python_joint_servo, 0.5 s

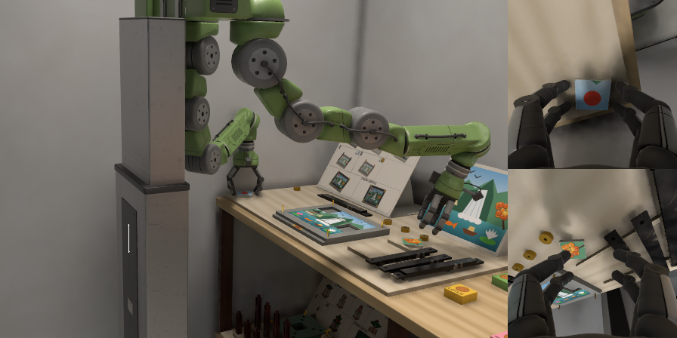R joints 15 38 33 20 133 143 -121, 569 -291 96, -29 23 -93, -63 -78 0, 61, tips 19 -39 147, 18 38 147, -18 39 146, -18 -39 146. L joints 36 -13 30 95 121 147 64, 358 399 32, 0 -1 -100, -94 35 0, 66, tips 19 41 147, 18 -41 147, -18 -41 147, -18 41 147. Torso joints 711. Base. Camera -560 -1414 581, 45 86 -22, 89 -46 3
right.servo_j([0.266, 0.660, 0.575, 0.348, 2.324, 2.493, -2.108])
right.gripper.move(0.061)
right.move_thumb(0.019, -0.039, 0.147)
right.move_index(0.018, 0.038, 0.147)
right.move_middle(-0.018, 0.039, 0.146)
right.move_ring(-0.018, -0.039, 0.146)
left.servo_j([0.634, -0.226, 0.526, 1.654, 2.113, 2.561, 1.121])
left.gripper.move(0.066)
left.move_thumb(0.019, 0.041, 0.147)
left.move_index(0.018, -0.041, 0.147)
left.move_middle(-0.018, -0.041, 0.147)
left.move_ring(-0.018, 0.041, 0.147)
torso.move(0.711)
base.move(0.000, 0.000, 0.000)

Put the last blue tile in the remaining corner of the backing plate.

right.servo_j([0.265, 0.662, 0.572, 0.347, 2.325, 2.492, -2.107])
right.move_index(0.018, 0.039, 0.147)
left.servo_j([0.634, -0.215, 0.493, 1.660, 2.147, 2.517, 1.147])
left.gripper.move(0.062)
left.move_thumb(0.019, 0.038, 0.147)
left.move_index(0.018, -0.038, 0.147)
left.move_middle(-0.018, -0.038, 0.147)
left.move_ring(-0.018, 0.038, 0.146)
